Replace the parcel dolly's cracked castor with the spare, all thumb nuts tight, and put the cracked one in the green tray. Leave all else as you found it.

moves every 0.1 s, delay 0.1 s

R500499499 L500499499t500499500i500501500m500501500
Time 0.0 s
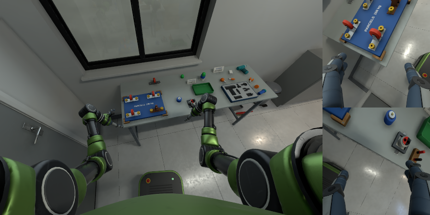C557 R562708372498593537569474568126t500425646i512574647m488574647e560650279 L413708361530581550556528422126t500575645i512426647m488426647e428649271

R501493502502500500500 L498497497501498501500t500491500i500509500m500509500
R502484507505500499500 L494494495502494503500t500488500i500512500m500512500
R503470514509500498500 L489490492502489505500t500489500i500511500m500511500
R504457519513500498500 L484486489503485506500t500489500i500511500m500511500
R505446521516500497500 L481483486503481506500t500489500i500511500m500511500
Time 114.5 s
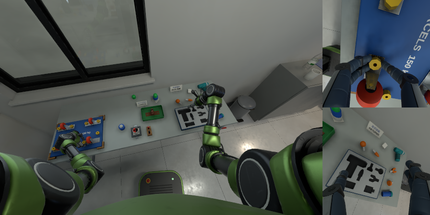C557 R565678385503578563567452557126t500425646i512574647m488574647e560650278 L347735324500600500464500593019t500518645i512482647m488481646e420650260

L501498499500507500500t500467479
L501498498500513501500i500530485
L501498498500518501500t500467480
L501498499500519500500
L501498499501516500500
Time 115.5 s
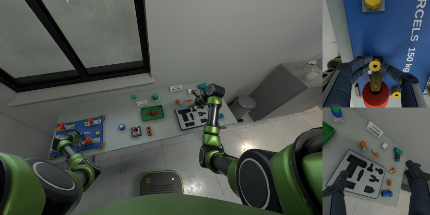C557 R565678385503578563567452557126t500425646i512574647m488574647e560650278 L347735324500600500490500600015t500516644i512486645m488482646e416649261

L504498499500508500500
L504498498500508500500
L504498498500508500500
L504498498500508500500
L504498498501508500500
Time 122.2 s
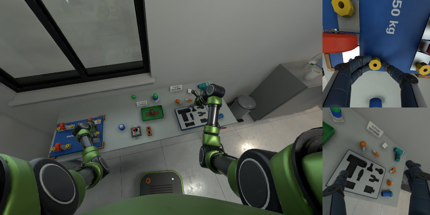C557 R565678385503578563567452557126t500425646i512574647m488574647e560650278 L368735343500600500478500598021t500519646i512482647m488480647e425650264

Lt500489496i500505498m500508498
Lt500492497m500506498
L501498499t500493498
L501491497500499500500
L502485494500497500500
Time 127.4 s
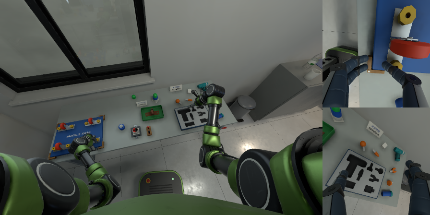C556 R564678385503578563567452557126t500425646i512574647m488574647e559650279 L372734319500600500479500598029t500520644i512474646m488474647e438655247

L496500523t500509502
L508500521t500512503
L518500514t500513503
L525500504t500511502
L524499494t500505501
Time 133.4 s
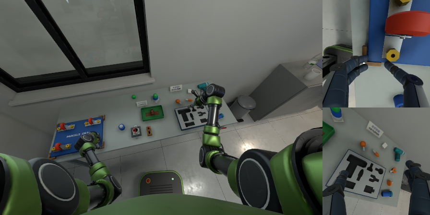C557 R564678385503578563567452557126t500425646i512574647m488574647e559650278 L379735321500600500478500598036t500527646i512474646m488474647e441655245

L481500493
L477499498
L475499505t500502500
L477499512t500505501
L482500519t500508501
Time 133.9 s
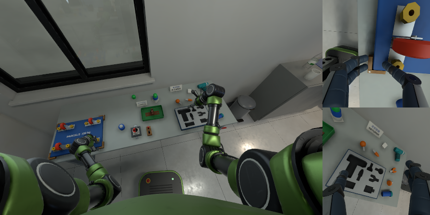C556 R564678385503578563567452557126t500425646i512574647m488574647e559650279 L372735318500600500479500598030t500521644i512474646m488474647e439655247

L490501523t500511502
L502501523t500514503
L513500519t500513502
L520499509t500508501
L522498500t500501500
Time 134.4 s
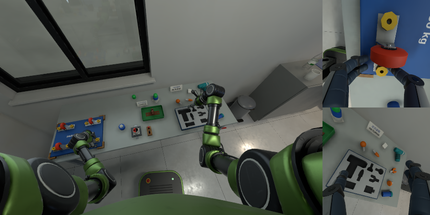C557 R565678385503578563567452557126t500425646i512574647m488574647e560650278 L370735325500600500478500598040t500531646i512474646m488474647e435654252

L520499491t500496500
L518499488t500494499
L516500489t500493499
L514500493t500492499
L505500505t500492499
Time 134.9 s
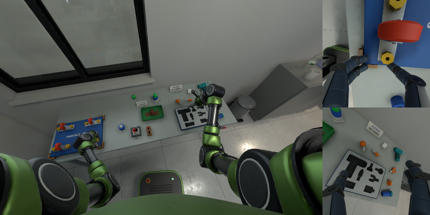C557 R565678385503578563567452557126t500425646i512574647m488574647e560650278 L377735324500600500478500598041t500532646i512474646m488474647e439655247

L494499517
L481499520t500501500
L473500514t500502500
L469500501
L472499490
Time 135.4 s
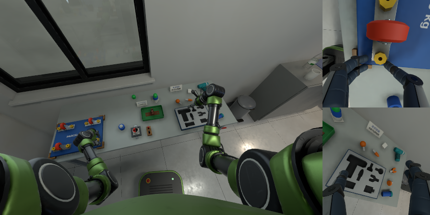C557 R564678385503578563567452557126t500425646i512574647m488574647e560650278 L374735328500600500478500598035t500526645i512474646m488474647e435654251

L485499488
L501499492
L513499498
L519499501
L519499500
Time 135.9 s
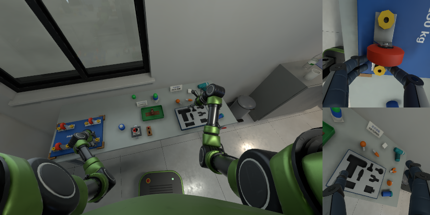C557 R565678385503578563567452557126t500425646i512574647m488574647e560650278 L369735326500600500478500598036t500527645i512474646m488474647e434654252

L519500495
L518500490
L516500487t500496500
L516500487t500494500
L514500492500499499500t500492499
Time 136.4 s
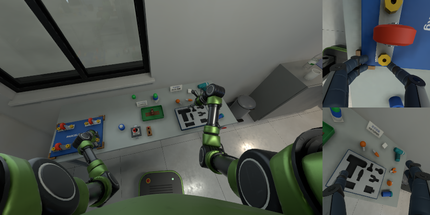C557 R565678385503578563567452557126t500425646i512574647m488574647e560650278 L376735325499600500478500598041t500532646i512474646m488474647e438655248

L505500506500492500500t500491498
L494499520500485500500t500498499
L481499521500482500500t500502500
L474499514500483500500
L478499506501485500500
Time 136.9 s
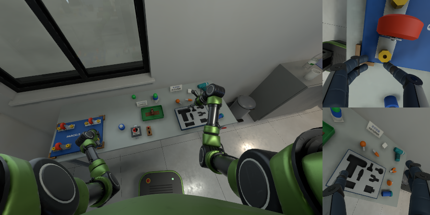C556 R564678385503578563567452557126t500425646i512574647m488574647e559650279 L377735328500600500466500594034t500525645i512474646m488474647e438654250

L487498501501487500500
L496498498500491500500
hold
hold
hold
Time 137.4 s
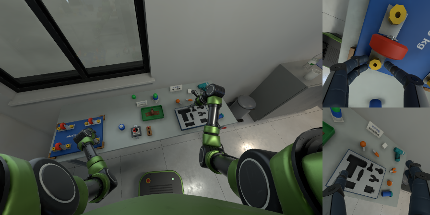C557 R565678385503578563567452557126t500425646i512574647m488574647e560650278 L371734329500600500451500587036t500527645i512474646m488474647e435654252

L500500500
hold
Lt500496500i500505500m500505500
hold
Lt500496500m500505500
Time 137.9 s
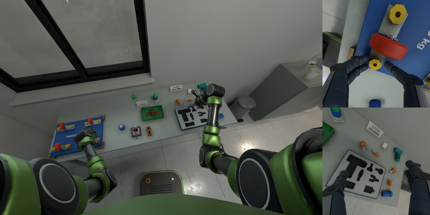C557 R565678385503578563567452557126t500425646i512574647m488574647e560650278 L371735329500600500451500587034t500526645i512475646m488475647e435654252

Lt500496500i500505500m500505500
Lt500496500m500505500
Lt500496500i500505500m500505500
Lt500496500i500499500m500501500
Lt500498501i500499500
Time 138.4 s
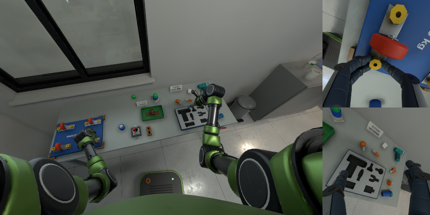C557 R565678385503578563567452557126t500425646i512574647m488574647e560650278 L371735329500600500451501587021t500520645i512481647m488482647e435654252

Lt500488495i500511496m500511496
Lt500477489i500521492m500521492
Lt500477488i500521492m500521491
Lt500477488i500521492m500521491
L500499499501504500500t500475486i500523490m500523489
L501499499501512500500t500472484i500525489m500526488
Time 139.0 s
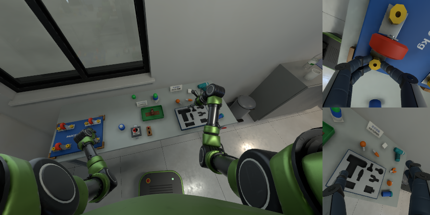C557 R565678385503578563567452557126t500425646i512574647m488574647e560650278 L371735329500600499451501587016t500516644i512483646m488483646e435654252

L501498499500519500500t500470483i500526488m500527487
L501498499500523500500t500471483
L501498499500525500500
L501498499501526500500
L501498499501526500500
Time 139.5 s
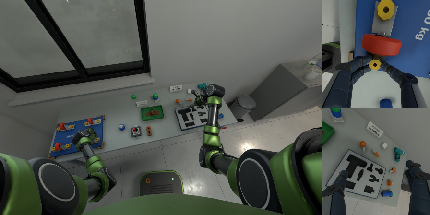C557 R565678385503578563567452557126t500425646i512574647m488574647e560650278 L371735329500600499473501596015t500516644i512483646m488484646e434654253

L500498499501526500500
L500498499501523500500
L500498499501518500500
L500498499500513500500
L500498499500511500500
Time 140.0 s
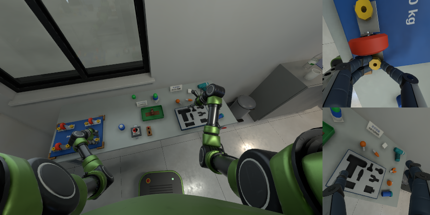C557 R565678385503578563567452557126t500425646i512574647m488574647e560650278 L372735329500600500506500600015t500516644i512483646m488485646e430653255

L500498499500510500500
L500498499500510501500
L499498499501508501500
Lm500524488
L500499499500498500500
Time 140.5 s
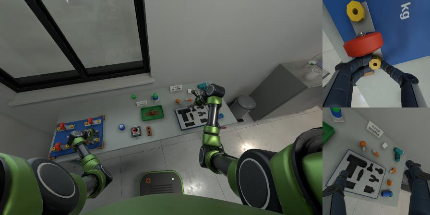C557 R565678385503578563567452557126t500425646i512574647m488574647e560650278 L372735329500600500519500598015t500516644i512483646m488486646e429653256

hold
hold
hold
hold
Lt500483492i500515494m500514494
Lt500498500i500502500m500501500
